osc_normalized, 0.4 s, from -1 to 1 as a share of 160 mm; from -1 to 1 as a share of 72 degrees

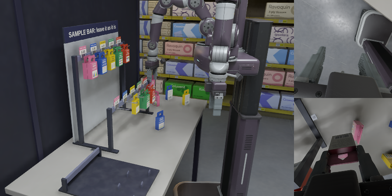R 383 -248 1001, 0 -1 -100, -53 -85 1, 52. L 136 419 1070, 0 0 -100, 0 -100 0, 66. Base. Camera 403 1412 1480, 1 -94 -35, -100 -1 1

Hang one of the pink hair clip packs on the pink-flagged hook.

[-0.373, 0.533, 0.105, 0.001, -0.002, 0.090, -0.06, 0.000, 0.004, -0.001, 0.000, 0.000, 0.000, -0.40, 0.000, 0.000, 0.000]
